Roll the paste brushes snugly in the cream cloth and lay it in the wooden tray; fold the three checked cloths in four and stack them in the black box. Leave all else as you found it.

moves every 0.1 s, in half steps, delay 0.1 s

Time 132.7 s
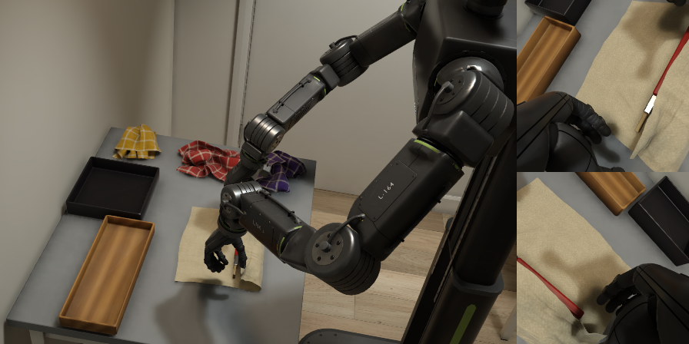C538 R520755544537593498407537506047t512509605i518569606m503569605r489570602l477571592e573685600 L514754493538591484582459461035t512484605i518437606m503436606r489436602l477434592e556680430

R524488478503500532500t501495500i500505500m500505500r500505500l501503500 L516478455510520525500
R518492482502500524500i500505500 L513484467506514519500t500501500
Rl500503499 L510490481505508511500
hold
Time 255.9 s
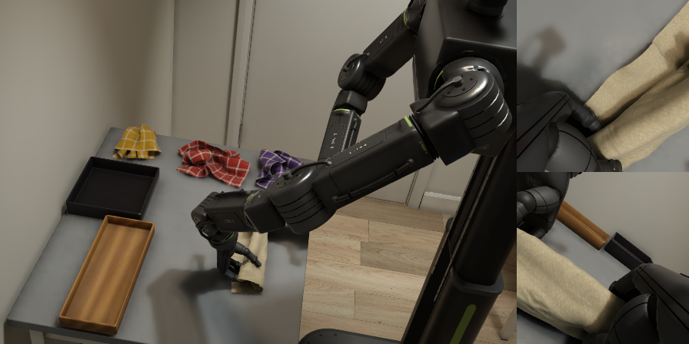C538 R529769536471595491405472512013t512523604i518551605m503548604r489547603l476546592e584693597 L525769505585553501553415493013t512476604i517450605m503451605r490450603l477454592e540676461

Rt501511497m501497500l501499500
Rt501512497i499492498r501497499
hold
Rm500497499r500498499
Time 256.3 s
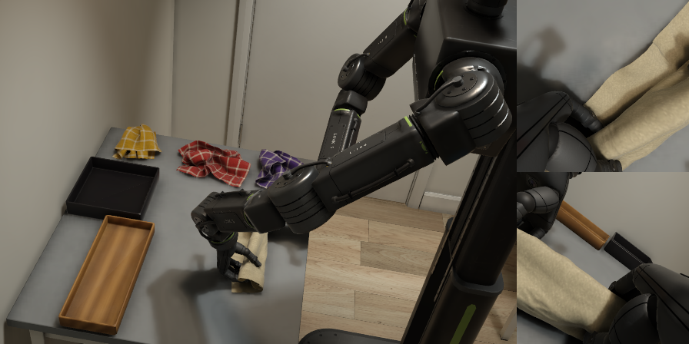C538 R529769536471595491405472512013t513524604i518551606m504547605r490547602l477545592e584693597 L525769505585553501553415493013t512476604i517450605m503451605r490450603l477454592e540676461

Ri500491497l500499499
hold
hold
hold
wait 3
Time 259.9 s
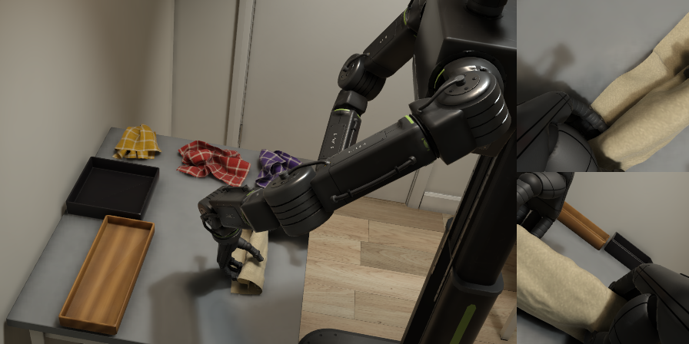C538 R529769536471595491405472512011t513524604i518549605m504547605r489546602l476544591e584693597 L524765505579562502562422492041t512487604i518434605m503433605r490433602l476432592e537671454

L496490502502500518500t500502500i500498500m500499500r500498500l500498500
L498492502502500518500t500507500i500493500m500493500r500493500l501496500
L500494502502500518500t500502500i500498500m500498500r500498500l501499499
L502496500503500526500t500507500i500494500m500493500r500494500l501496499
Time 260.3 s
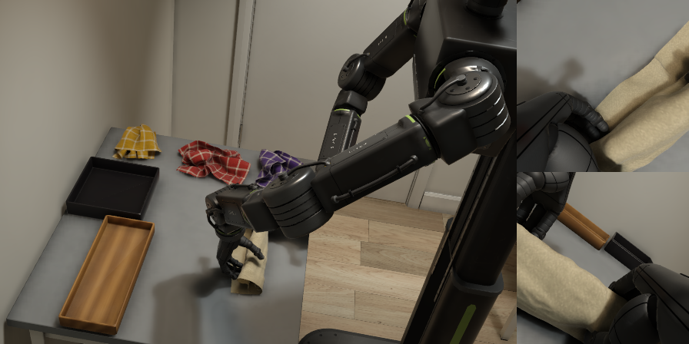C538 R529769536471595491405472512011t513525604i518549605m504547605r489546602l476544591e584693597 L523764505572569502569428491051t512492604i518428605m503428605r490428603l477427592e536669451

L506498499505500535500t500502500i500498500m500498500r500498500l500498500
L512498499506500543500t500507500i500493500m500493500r500493500l500495499
L516498498508500545500t500503500i500498500m500498500r500497500
L518500500508500545500t500506500i500494500m500494500r500494500l500494498e516504463
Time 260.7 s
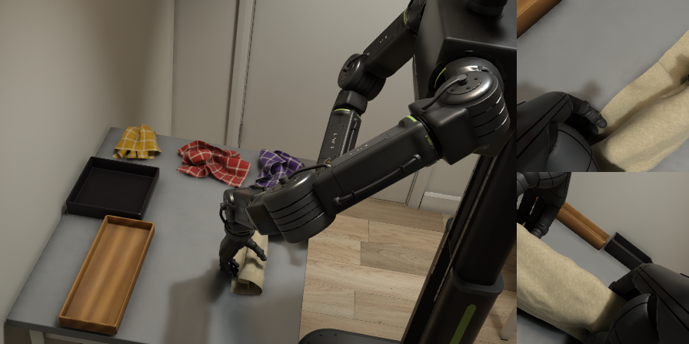C538 R529769536471595491405472512011t513525604i518549605m504547605r489546602l476544591e584693597 L523765505558581504581442490062t512498605i518423606m503423605r490422603l477423591e536667446

L518502500508500545500e521514468
L516504500508500545500e527522473
L514506501508500543500
L510508501508500541500
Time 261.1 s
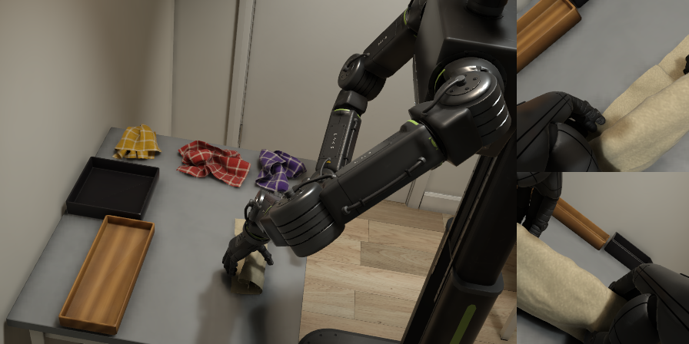C538 R529769536471595491405472512011t513525604i518549605m504547605r489546602l476544591e584693597 L525766504537593507592464488071t512503604i518418606m503419605r490418603l477419589e539669440

L510510501506500541500
L510510501506500541500
L510510501506498541500t501499500i500501500m500501500r500501500l499499500
L508508499506500539500t501495501i500502500
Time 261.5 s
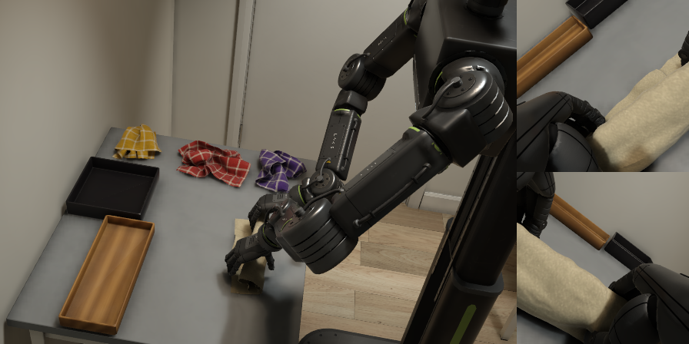C538 R529769536471595491405472512011t513525604i518549605m504547604r489546602l476544591e584693597 L526767505519598509598482487072t512503604i518418606m503418605r490418603l477419589e545674437

L508506499506500539500t500498500m500502500l500501500e532532497
L508504499506500537500t500497500m500501500r500502500
L508504501506500537500t500494500i500503500m500502500r500503500l500502501
L508502501504500537500t500501500i499500500m500501500
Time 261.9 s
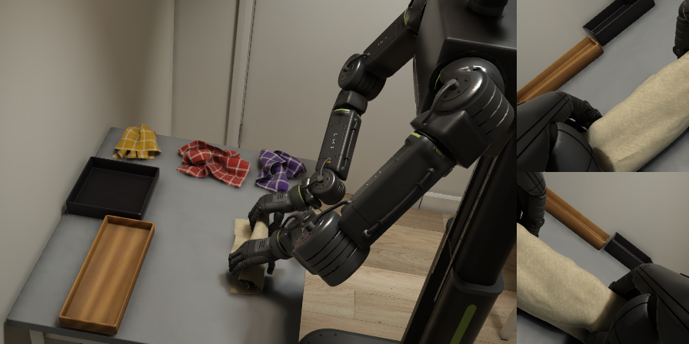C538 R529769536471595491405472512011t513525604i518549605m504547604r489546602l476544591e584693597 L526769504496599513599506487066t513499605i518420606m503420605r490420603l477420590e551679436

L506502501505500535500t500497500i500503500m500502500
L506500501503500526500t500502500i500501500
hold
hold
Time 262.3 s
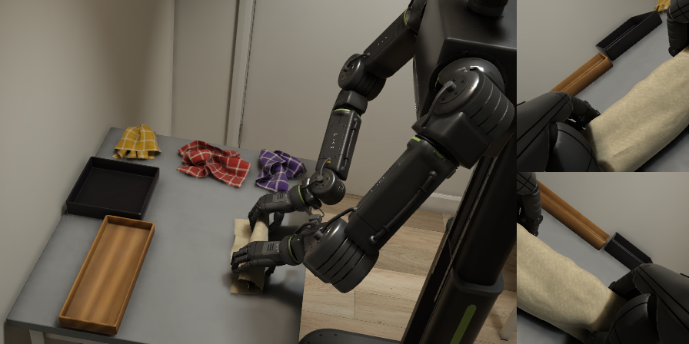C538 R529769536471595491405472512011t513525604i518549605m504547604r489546602l476544591e584693597 L526769504479597515597523487062t513497605i518423606m503422605r490422603l477421590e555684437

hold
hold
hold
hold
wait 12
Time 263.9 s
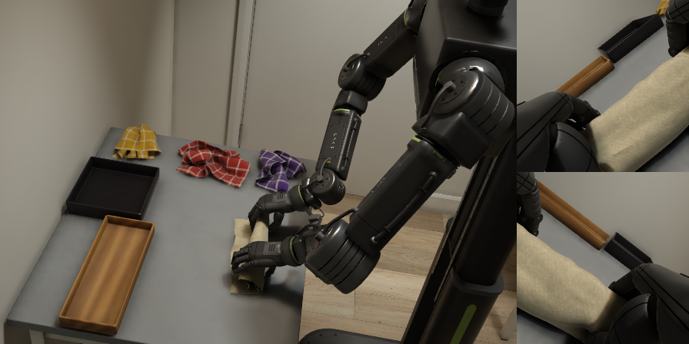C538 R529769536471595491405472512010t512525604i518549605m504547604r489546602l476544591e584693597 L526769504477596515596525487063t513499605i518423606m503422605r490422603l477421590e556684437

hold
hold
hold
hold
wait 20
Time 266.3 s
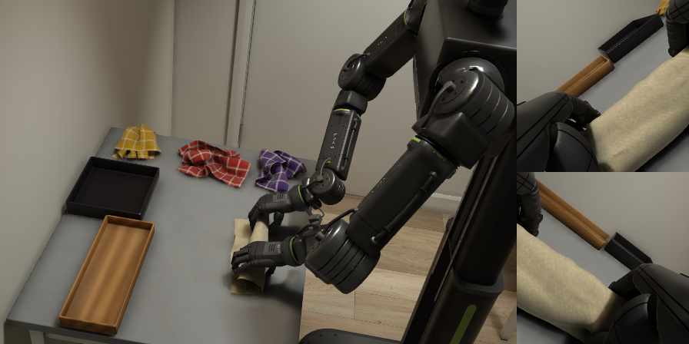C538 R529769536471595491405472512010t512525604i518549605m504547604r489546602l476544591e584693597 L526769505477596515596525487063t513499605i518423606m503422605r490422603l477421590e556684437

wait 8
L500500500500500502500t500497500i500504500m500505500r500504500l500505501
L500500500502500504500t500492500i500510500m500511500r500509500l500510501
L500500502501500506500t500490500i500511500m500512500r500511500l500511501
L498498502t500491500i500511500m500512500r500511500l500513500
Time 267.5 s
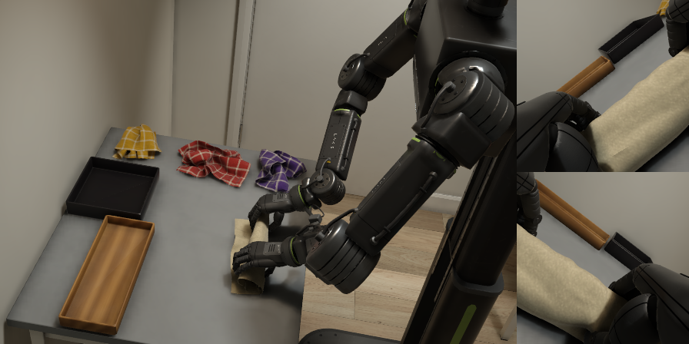C538 R529769536471595491405472512010t512525604i518549605m504547604r489546602l476544591e584693597 L526769504476596516596526488051t513494605i518430606m503430605r490428603l477429592e556684437

L498498502500500504500t500491500i500512500m500512500r500512500l500512500
Lt500491500i500513500m500512500r500512499l500512500
Lt500490500i500512500m500511500r500513499l500505500
Lt500488500i500507500m500506500r500506500l500505500
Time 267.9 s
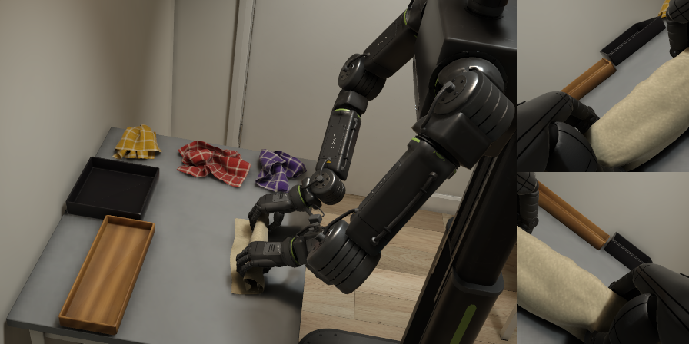C538 R529769536471595491405472512010t512525604i518549605m504546604r489546602l476544591e584693597 L526769505475595516595527488027t513484605i518444606m503445606r490443602l476444592e557685437

Lt500496499i500504499m500501500r500506500l500506500
Lt500492498i500507498m500503499r500508500l501509500
Lt501487496i500511497m500505498r500509500l501508500
Ri499494498 Lt501486496m500506498
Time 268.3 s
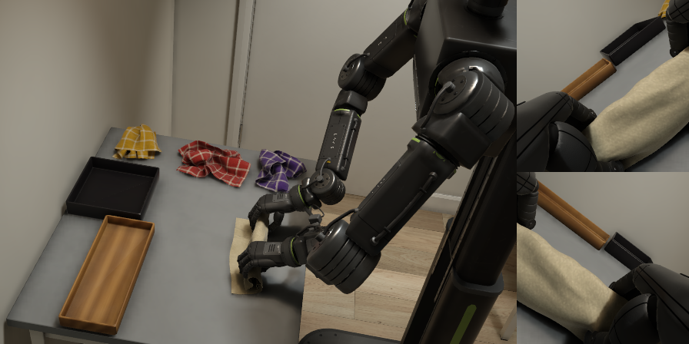C538 R529769536471595491405472512010t512524604i518548605m504546604r489546602l476544591e584693597 L526769505474595516595528488016t513478605i518449606m503449605r489450603l477452592e557685438

Lr501505498
Li499507498r501505498
hold
Lr500504498
hold
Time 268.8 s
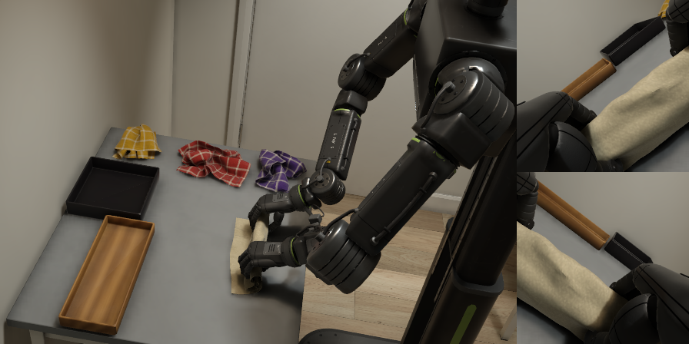C538 R529769536471595491405472512010t512525604i518548605m504546604r489546602l476544591e584693597 L526769505474595515595528487012t513477604i518451605m503452604r490453603l477455592e557685437

hold
hold
Lr501503499
R500500500499500494500 L500500500501500494500
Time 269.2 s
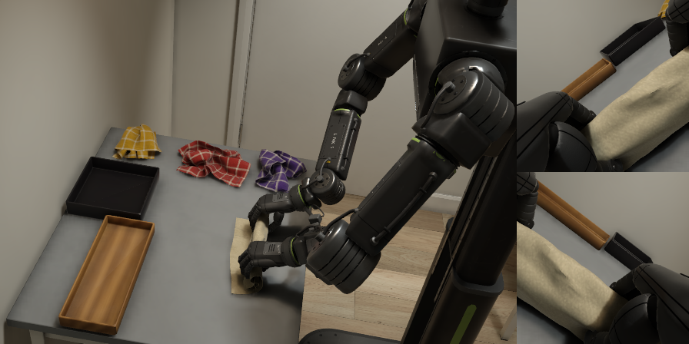C538 R529769536471595491405472512009t512525604i518548605m504546604r489546602l476544591e584693597 L526769505474595516595528487012t513477604i518451605m503452604r489453603l477455592e557685438

R498498502498502482500 L498498500498500484500e482486498
R496498502497502472500 L496498500497500474500
R496498502496500463500 L496498500495500465500
R496498502494500461500 L496496500496500463500r500503499
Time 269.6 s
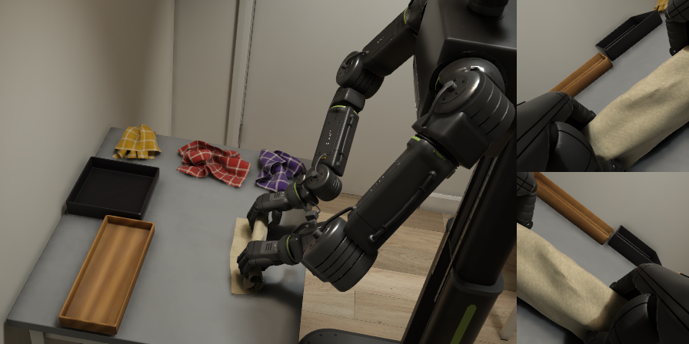C538 R529769536480598491403481513009t512525604i518548605m504546604r489546602l476544591e583692598 L525769505483597514597519487012t513477604i518451605m503452604r490453603l477455592e555683437

R496498502494500461500 L496496500496500461500
R496498502494500461500 L496496502496500461500
R496498502494500459500 L496496502494500461500e461468508
R496498502494500459500 L496498502494500461500
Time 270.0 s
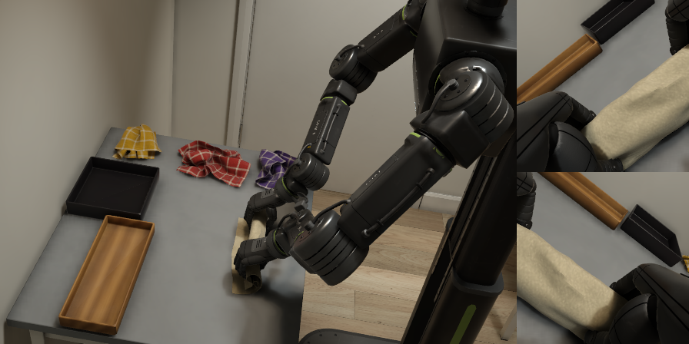C538 R529769536501599488401503513009t512525604i518548605m504546604r489546602l477544591e579689600 L525769505503599512599498487012t513476604i518451605m503452604r489453603l477455592e550679436

R496500502494500459500e456474496 L496498502494500461500
R496500502496500461500 L496498502496500461500
R496498500496500461500 L496498502496500461500
R496498500496500461500 L496498500496500461500
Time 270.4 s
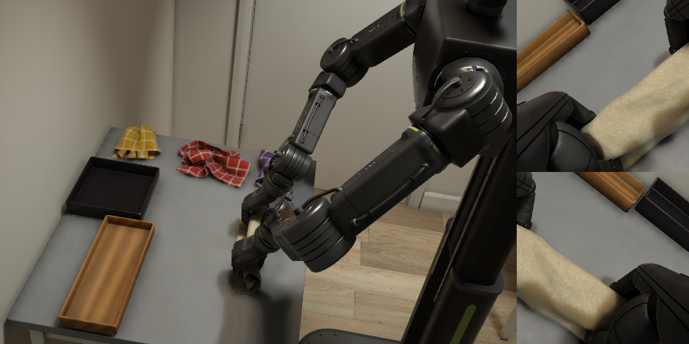C538 R528769536523596485404525512009t512525604i518548605m504546604r489546602l477544591e573685600 L525769505524597509597477487012t513476604i518451605m503452604r489453603l477455592e545674438

R496498500494500459500 L496498502496500461500
R494500501494500459500 L496498502494500461500
R494500501494500461500m500497499 L496500502494498463500e468474537
R496500502494500461500l500499500 L496500502494498463500
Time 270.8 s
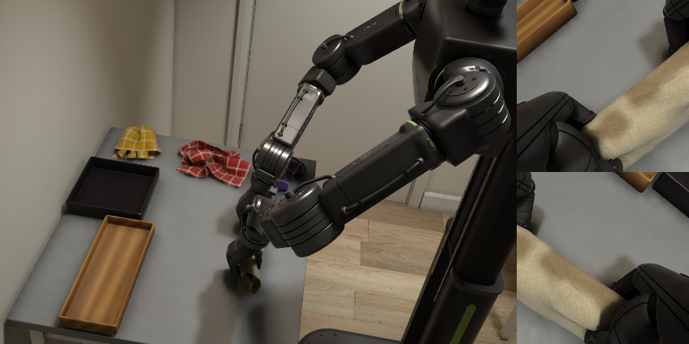C538 R528769536543589483412545511009t512525604i518548605m504546604r489546602l477544591e567683597 L525769505544590506590457488012t513476604i518451605m503452604r489453603l477455592e540670442

R496500502494500461500 L496500502496500463500
R496500500494500461500 L496500500496500461500
R496500500496500461500 L496500500496500461500
R496500500496500461500 L496500502496500461500
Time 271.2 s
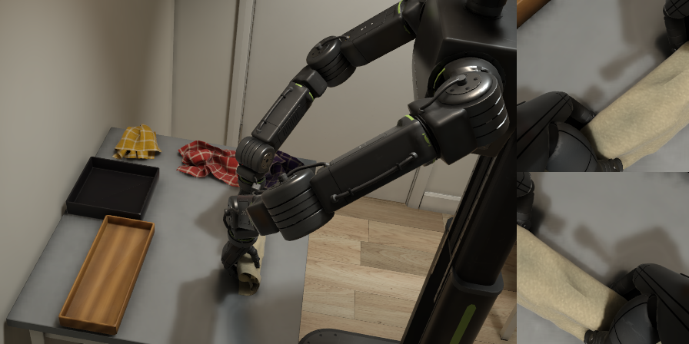C538 R528769536561577480423563510009t513525604i518548605m504546604r489546602l476544591e563682592 L524769505561579504579440490011t513476604i518451605m503452604r489453603l477455592e536668448

R496502502496500461500t501511497 L498500502496500461500
R496502500494500461500 L500502502496500461500
R498504500494500461500 L500502502496500461500
R500502500495500467500 L502500502497500468500
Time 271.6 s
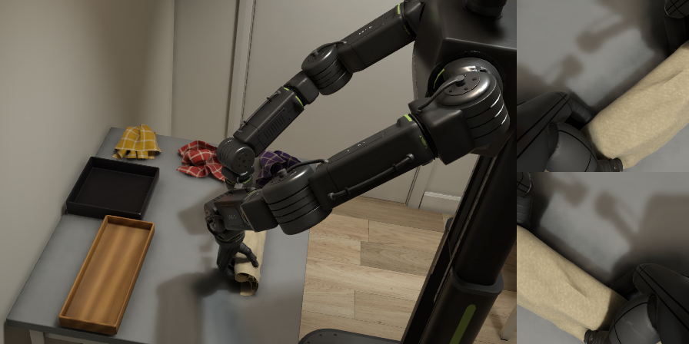C538 R527769536576561478439579508008t513526604i518548605m504546604r489546602l476543591e560682583 L524769505576565502565424491011t513476604i518451605m503452604r489453603l477455592e536671454

hold
R504496500499500490500i499494498
hold
R504496500
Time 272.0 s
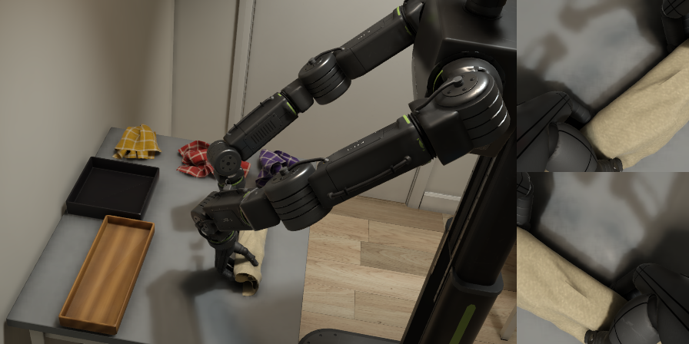C538 R527769536583552477448585506008t512526604i517548605m504546604r489546602l476543591e558681571 L524769505583556502556417492011t513476604i517451605m503452604r489453603l477455592e538674460

R504498500
hold
hold
hold
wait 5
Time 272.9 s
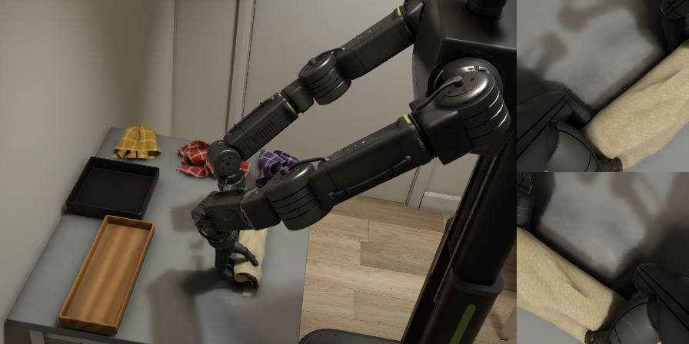C538 R527769536583551477449586506008t512526604i517548605m504546604r489546602l476543591e558681571 L524769505583556502556417492011t513476604i517451605m503452604r489453603l477455592e538674460

hold
hold
hold
hold
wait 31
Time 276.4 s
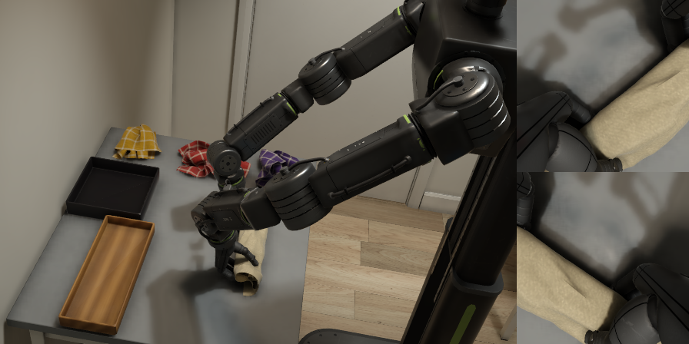C538 R527769536583551477449586506008t512526604i517548605m504546604r489546602l476543591e558681571 L524769505583556502556417492011t513475604i517451605m503452604r489453603l477455592e538674460

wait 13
R504494500500500502500t501509498i500495499m500499500r501500500l500501501 L502496500t500490498i500506498m500501500r500502499l500499500
R504492500t501505500i501500500m500503501r500503500l500506501 L502492500500500504500t500494499i500501499m500498500r500498499l499495500
R502490500502500504500t501497501i500508501m500510501r500510500l500512500 L502490500t500502501i500492500m500491501r500493499l499489500
R502488500502500504500t501500500i500505500m500507500r500507500l500509500 L502490500499500506500t500500501i500495500m500494501l500491500
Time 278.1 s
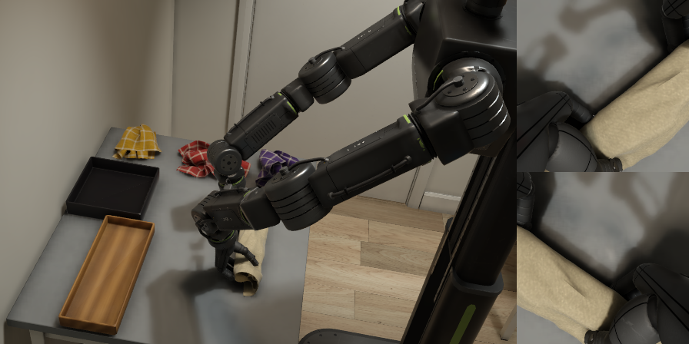C538 R527768536582552477448585506011t512525604i518550605m503548605r489548602l476547592e558681572 L524768505583556501556418492012t513475604i518450605m503450605r489451602l477452592e538674460

R502488500501500506500t500493501i500509500m500510500r500509500l500510500 L502490500t499507501i500490500m501490501r501490500l501491500
R502488502t500498500i500503500m500505500r500502500l501504500 L502490500501500506500t500502500i500497500m500498500r500496500
R500490502499500506500t500494500i500507499m500507500r500506500l501508500 L502490500t500506500i500494500m500494500r500493500l500491500
R500490502499500506500t500499500i500501500m500503500r500502500l501503500 L500490500501500506500t500501500i500500499m500500499r500499500l500497500
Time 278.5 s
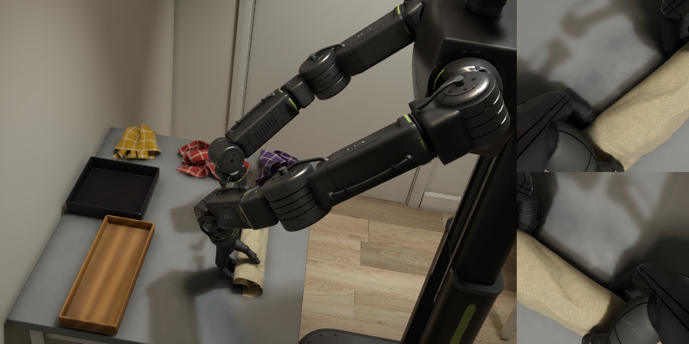C538 R527767536581555478446584507024t513521605i518558606m503558605r489557602l477558592e558681576 L524767505581559502558419492025t513479605i518441605m503442606r489442602l477442592e537672458

R496490502501500510500t500494500i500505500m500506500r500507500l500507500 L498490500501500508500t500506500i500495500m500494500r500494500l500493500
R494490501501500512500t500497500i500501500m500502500r500502500l500503500 L494490501501500512500t500502500i500499500m500499500r500499500l500499500
R488490503503500514500t500492500i500506500m500506500r500507500l500507500e496490524 L490490503503500514500t500506500i500494500m500494500r500494500l500494500e491482493
R484488502500500516500t500498500i500502500m500501500r500501500l500502499e494488520 L484490502502500516500t500502500i500499500m500499500r500499500l500499500
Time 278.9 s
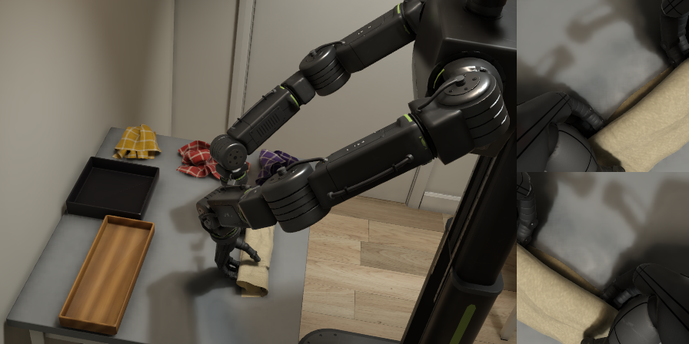C538 R526766536578559478441581507033t512517605i518562605m503563605r489563602l477564592e558681580 L523766505578562502562422491033t512483605i518437605m503438605r489437602l477436592e536671455

R480488504502500518500t500494500i500506500m500506500r500506500l500506499e494488518 L480490504502498518500t500507500i500494500m500494500r500494500l500494500
R480490502502500518500t500498500i500502500m500501500r500502500l500502500e496490516 L480490502502500518500t500502500i500499500m500499500r500498500l500499500
R484492502502502518500t500493500i500507500m500506500r500507500l500507500 L482492502502500518500t500507500i500494500m500493500r500493500l500494499
R490494503502500518500t500498500i500502500m500501500r500502500l500502500 L488494501502500518500t500501500i500499500m500498500r500498500l500499500
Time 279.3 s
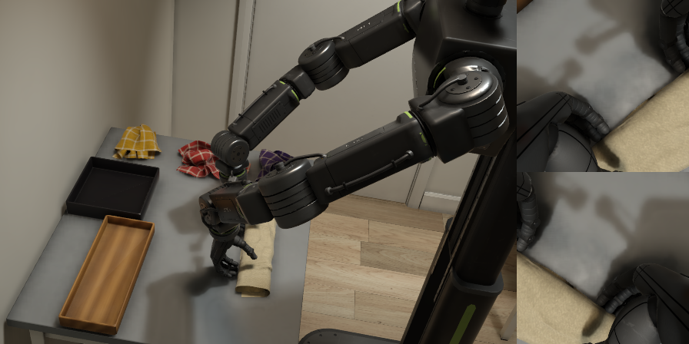C538 R522765536572566479434575508043t512512605i518567605m503568605r489568602l477570592e558679583 L519765505572569503569429491042t512488605i518433605m503433605r489433602l477431592e534667454

R496494502502500522500t500493500i500506500m500506500r500506500l500504500 L494496501502500522500t500506500i500494500m500493500r500494500l501496500
R502494500503500528500t500498500i500502500m500502500r500502500l500501500 L502496500503500528500t500502500i500498500m500498500r500498500l500498500
R508494501505500533500t500493500i500507500m500507500r500507500l501504499 L508496501505500533500t500507500i500493500m500493500r500493500l500494498
R514494499505500533500t500497500i500502500m500503500r500503500l500502499 L512494501505500535500t500503500i500497500m500498500r500497500l500496499
